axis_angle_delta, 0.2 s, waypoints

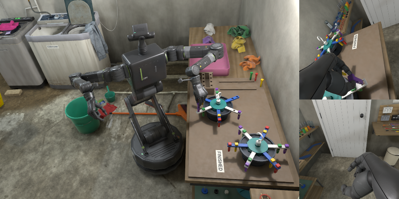R 301 -437 270, 44 48 -76, 75 -66 1, 23, tips 14 20 124, 15 74 125, 7 43 74, -10 41 66, -21 40 60. L 456 170 196, 2 0 -100, -100 5 -2, 6, tips 15 -32 124, 15 -61 125, 7 -45 63, -10 -42 56, -22 -42 51. Base. Camera 1473 -544 1352, -71 26 -66, 43 89 -12

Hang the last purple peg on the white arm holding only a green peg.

right position: 0.0 0.0 0.0; gripper: 2.4; thumb: 0.0 0.0 0.0; index: 0.0 0.0 0.0; middle: 0.0 0.0 0.0; ring: 0.0 0.0 0.0; little: -0.1 0.0 0.0
left position: 0.0 0.0 -1.1; rotation: 0.75 0.66 -0.04 0.5; gripper: 0.0; thumb: 0.1 -1.2 -0.4; index: 0.2 1.1 -0.3; middle: 0.0 0.1 0.1; ring: 0.0 0.0 0.0; little: 0.1 0.1 0.0
base: 0.0 0.0 0.0
